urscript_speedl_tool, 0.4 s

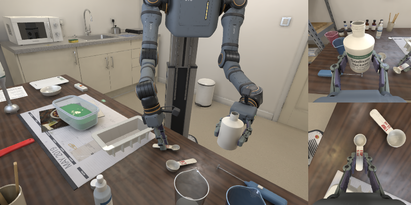R 47 478 578, 31 94 -14, -28 -5 -96, 20. L 246 352 470, -61 28 -74, -77 0 64, 62. Camera 501, 1 45 89, 100 -2 0

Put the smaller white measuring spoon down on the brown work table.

speedl(in_tool([-0.002, 0.001, 0.000, 0.00, 0.00, 0.00]), a=5) # right
rq_move(164) # right
speedl(in_tool([0.000, 0.000, 0.000, 0.00, 0.00, 0.00]), a=5) # left
rq_move(121) # left
